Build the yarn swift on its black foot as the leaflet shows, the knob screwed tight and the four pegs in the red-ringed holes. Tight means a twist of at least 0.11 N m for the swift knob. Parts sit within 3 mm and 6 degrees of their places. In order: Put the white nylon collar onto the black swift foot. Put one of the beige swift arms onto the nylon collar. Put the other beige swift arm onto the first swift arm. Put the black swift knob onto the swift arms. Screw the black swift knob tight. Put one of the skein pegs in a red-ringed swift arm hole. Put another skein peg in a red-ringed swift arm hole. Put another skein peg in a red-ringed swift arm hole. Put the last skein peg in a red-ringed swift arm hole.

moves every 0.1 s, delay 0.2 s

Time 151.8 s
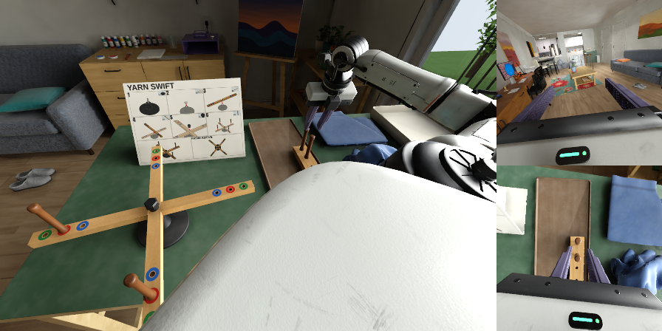C544 R556596398498595533600500506036e603545317 L414537087402507518518500598128e492587125 E445544

R499524499
R500531500
R500532500e500503499
R500526500e500504499
R500517500e499502501
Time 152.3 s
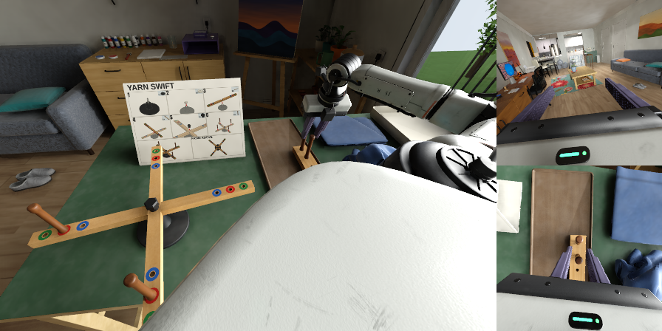C544 R556608398498595532600500506036e603545317 L414537087402507518518500598128e492587125 E445544

R501509500
R500502500
hold
hold
R500500500500500500497
R500500500500500500496
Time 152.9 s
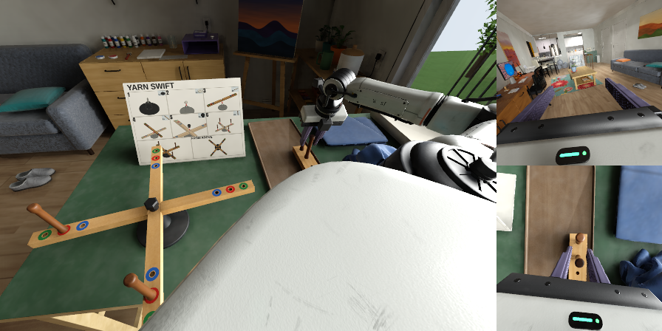C544 R556613398498594533600500506036e603546316 L414537087402507518518500598128e492587125 E445544

hold
R500500500500500500497
hold
R500500500500500500497
hold
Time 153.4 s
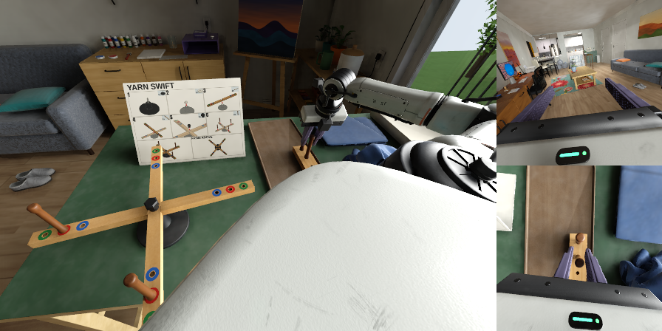C544 R556613398498594533600500506029e603546316 L414537087402507518518500598128e492587125 E445544

R500500500500500500497
hold
R500500500500500500497
hold
R500500500500500500497
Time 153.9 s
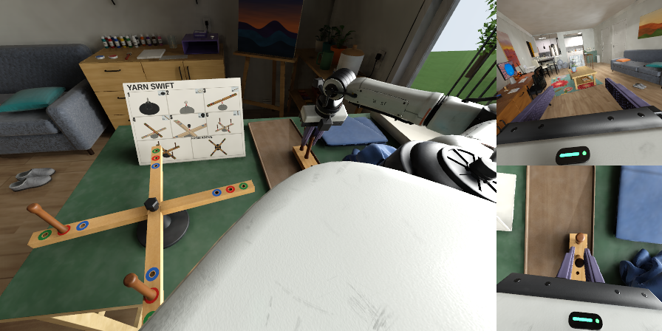C544 R556613398498594533600500506020e603546316 L414537087402507518518500598128e492587125 E445544

hold
hold
R500498500
R500490500
R499481500
R494473499500498500500
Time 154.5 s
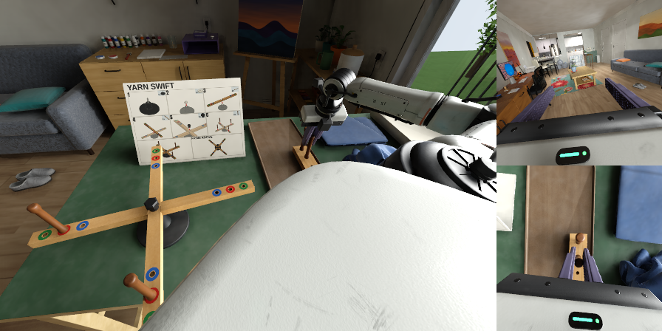C544 R556612398498594533600500506018e603546316 L414537087402507518518500598128e492587125 E445544

R485469498500497500500e495498508
R471471496500496500500e490498515
R459477495500495500500e485494522
R452485494499495499500e482493525
R450491493499495500500
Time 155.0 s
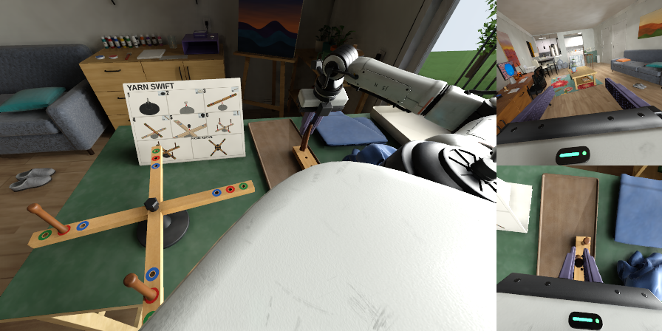C544 R546597397496594533599500511018e600544322 L414537087402507518518500598128e492587125 E445544

R449494493500495500500
R449496493500495500500
R449495493500495500500
R449495493500495501500
R449496493500495501500
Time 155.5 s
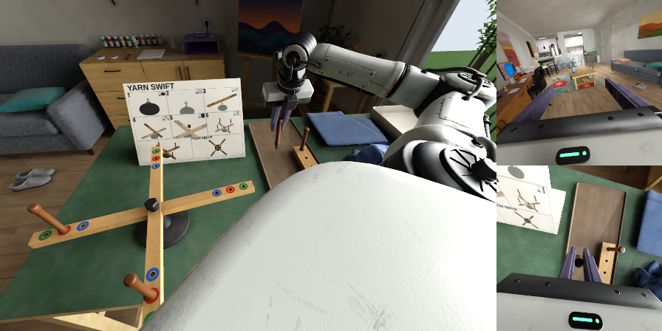C544 R518593393494595532598499521018e586538337 L414537087402507518518500598128e492587125 E445544

R449496493500495501500
R448495493500495500500
R449495494500494500500
R449496494500494501500
R449496493500495501500e460488511
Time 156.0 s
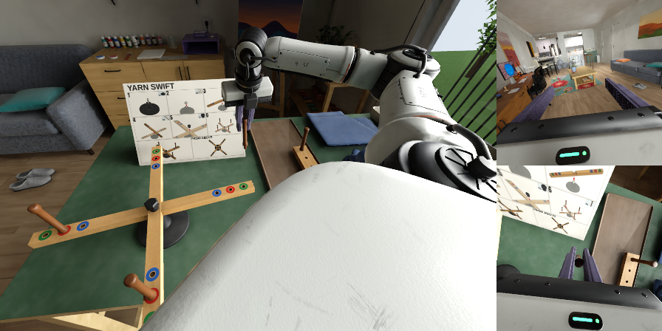C544 R489590389491595531595499530018e565533349 L414537087402507518518500598128e492587125 E445544

R449495493500495501500
R449494493501495501500
R449497493501495500500
R449496494500495500500
R449495493500495501500
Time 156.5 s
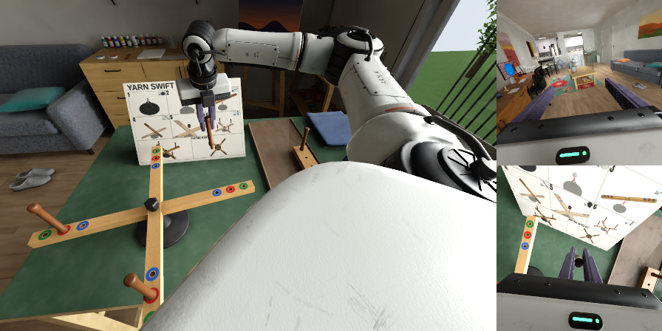C544 R461588386487595530592500539018e540528353 L414537087402507518518500598128e492587125 E445544

R449495492501495501500
R449496493501494501500
R450498494500494501500
R455503494500495501500
R462507495501496501500
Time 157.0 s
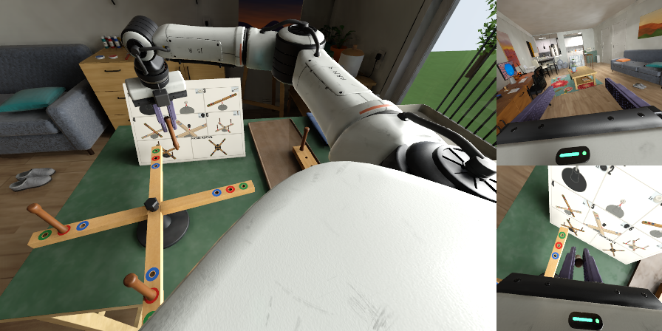C544 R432585382484595528588500548018e514526350 L414537087402507518518500598128e492587125 E445544

R476510497
R489512499501499500500
R496507501
R499502501500499501500
hold
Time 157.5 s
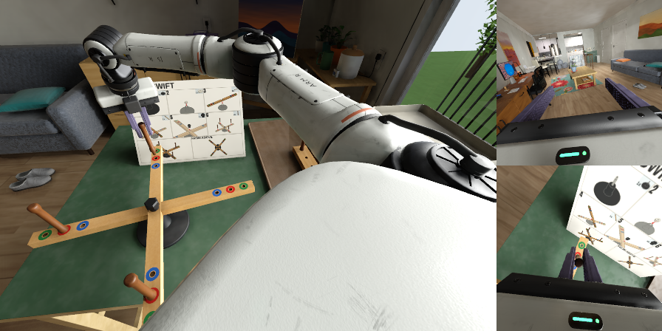C544 R418590380483595528585500553018e502528345 L414537087402507518518500598128e492587125 E445544

hold
hold
hold
R501506500
R501511500
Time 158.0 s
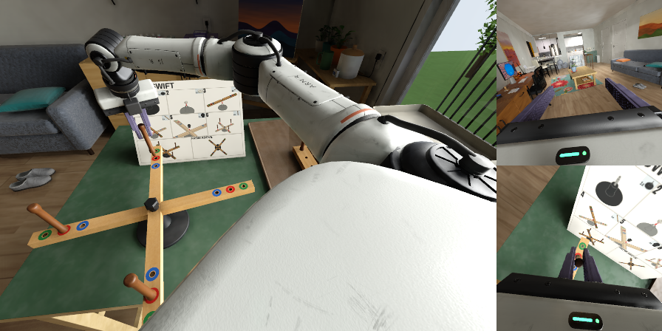C544 R417590380482594527585501553018e503529346 L414537087402507518518500598128e492587125 E445544

R501512501
R500510500
R500510500
R500509500
R500505500
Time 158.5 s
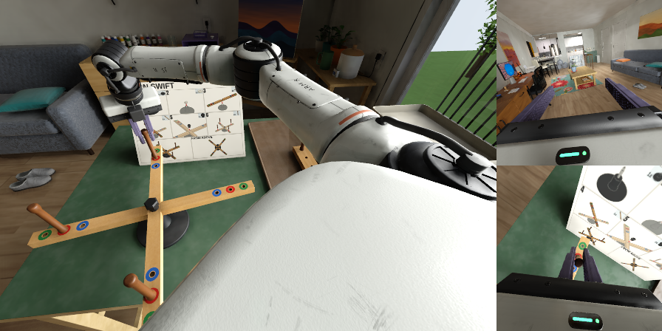C544 R418596381482594527585501553018e503531346 L414537087402507518518500598128e492587125 E445544

hold
hold
R499501499
R499501500500500500518
R500501500
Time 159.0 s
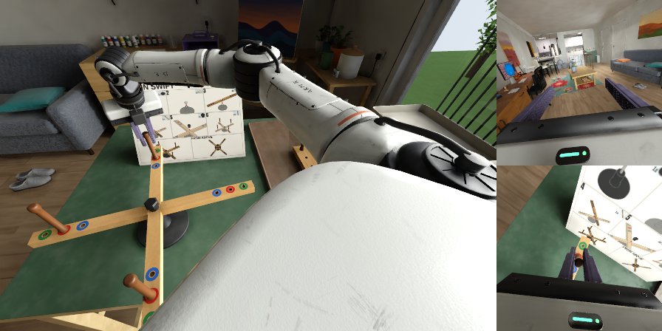C544 R418598380482594527585501553018e503532346 L414537087402507518518500598128e492587125 E445544

hold
hold
hold
hold
R500490500
R500480500
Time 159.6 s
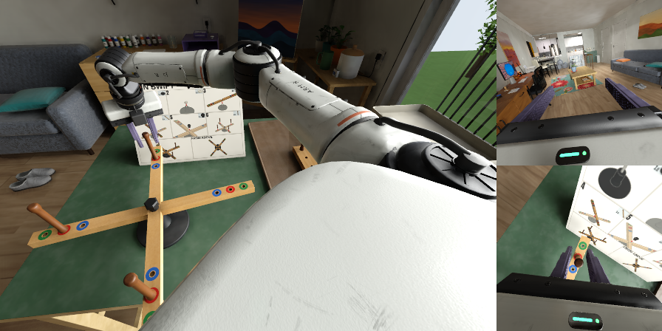C544 R418598380482594527585501553036e503532346 L414537087402507518518500598128e492587125 E445544

R500474500
R501473500
R504472501
R510474502500502500500
R526482506500503500500
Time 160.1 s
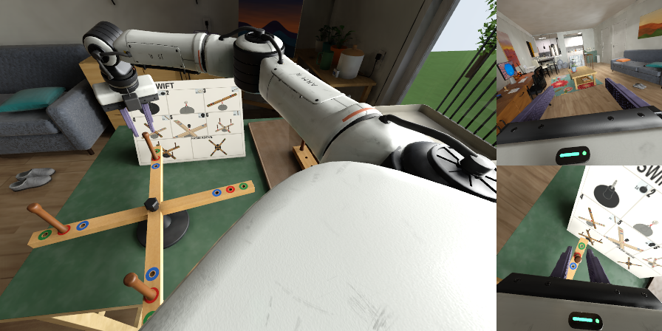C544 R419584381482594528584501553036e504526346 L414537087402507518518500598128e492587125 E445544

R542491510500504499500e538493514
R550498512499504499500e545496514
R550502511499504500500
R551505511499505499500
R551504512499505499500
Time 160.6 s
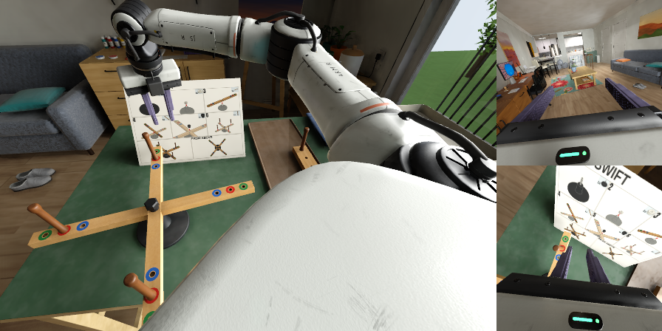C544 R440580385484594529588501547036e525524352 L414537087402507518518500598128e492587125 E445544

R551505512499504499500
R550505512499504499500
R550504511499504499500
R550504511499504500500
R551505511500505500500
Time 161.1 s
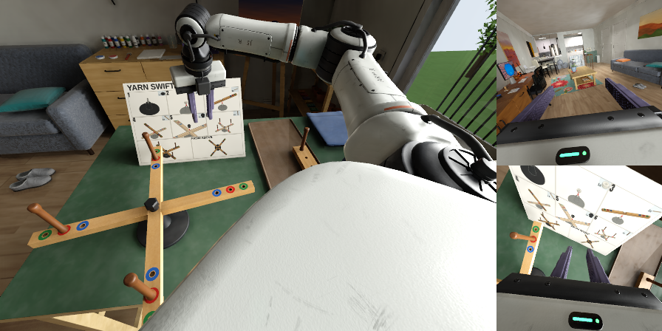C544 R469582392487595529592501540036e549528353 L414537087402507518518500598128e492587125 E445544

R551505512500505499500
R550504512499504499500
R550504511499504499500
R550505511499505499500
R550505511500505499500
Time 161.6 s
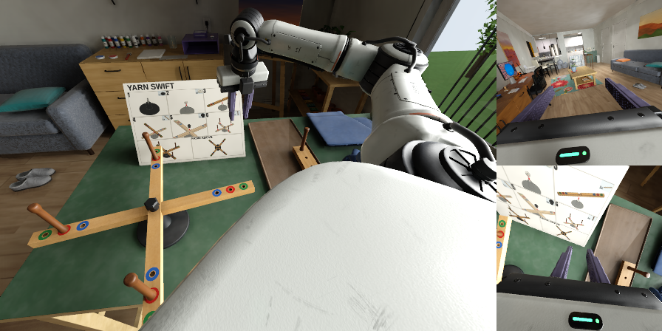C544 R497584398489595529595501532036e571534346 L414537087402507518518500598128e492587125 E445544

R551505512500504499500
R551505512499504500500
R550504511499505500500
R550504511500505499500e519511483
R550506511500504499500
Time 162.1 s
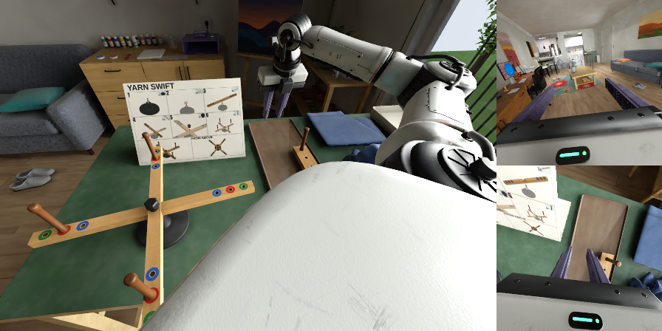C544 R525587404492595529597501524036e587538336 L414537087402507518518500598128e492587125 E445544

R549507511500504499500
R544510510500504499500
R535514508500504500500
R522515505
R511513503500502499500
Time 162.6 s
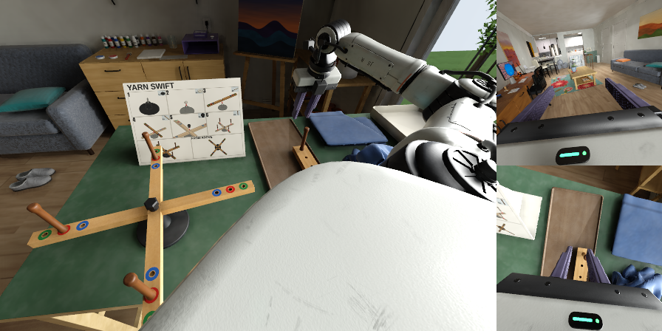C544 R550592409495596529599500516036e595542328 L414537087402507518518500598128e492587125 E445544

R504508501
hold
R500500500
hold
R500501500
R500511500e501504498
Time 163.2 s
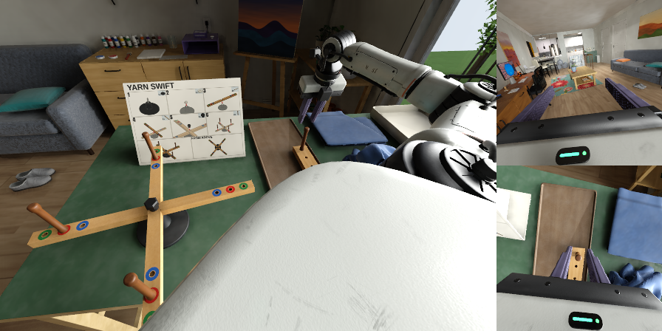C544 R553596410496596529599500514036e596542327 L414537087402507518518500598128e492587125 E445544

R501522500e502504497
R501529500e502504497
R501532500
R500526500500500501500
R500518500
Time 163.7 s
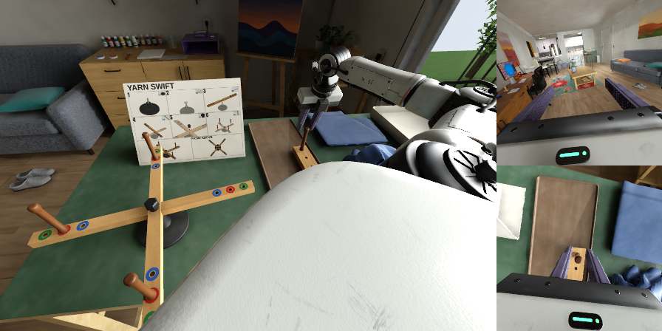C544 R554608410496596529599499514036e596544326 L414537087402507518518500598128e492587125 E445544

R500509500
hold
hold
hold
R500500499500500500497
hold
